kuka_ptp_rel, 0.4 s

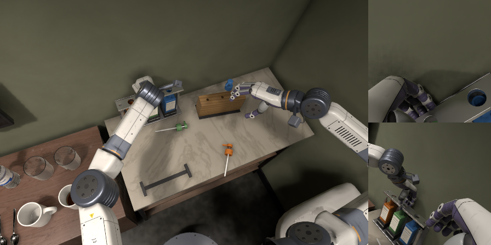R joints 43 90 -33 117 113 -39 -3, 499 -301 346, 19 43 -88, 84 39 37, 62, tips 15 8 124, 21 85 125, 4 86 125, -13 86 122, -28 88 109. L joints 79 -1 -77 51 45 -64 58, 739 -68 189, 5 -12 -99, -100 0 -5, 36, tips 14 -21 124, 22 -72 125, 4 -72 125, -12 -73 122, -27 -69 110. Torso joints 724. Camera 219 86 1055, 37 -24 -90, -39 -92 8

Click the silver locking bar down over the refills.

R: PTP_REL {A1 0.02, A2 0.02, A3 0.02, A4 0.06, A5 -0.05, A6 0.00, A7 0.09}
R: GRIP(62.0)
L: PTP_REL {A1 -0.50, A2 0.47, A3 -0.23, A4 0.93, A5 -0.87, A6 0.58, A7 0.79}
L: GRIP(21.7)
L: SET_thumb({thumb_x -0.4, thumb_y 1.2, thumb_z 0.0})
